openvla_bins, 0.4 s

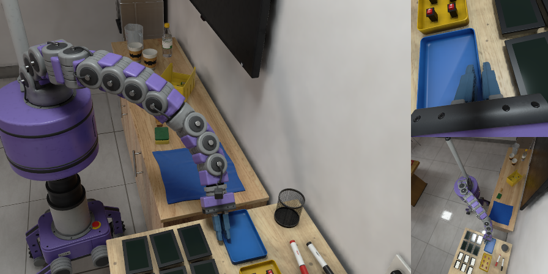R 53 297 1155, 16 98 -9, -96 13 -25, 15. Base. Camera 966, 5 -79 -62

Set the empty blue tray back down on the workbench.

128 127 127 128 128 128 40 128 128 128
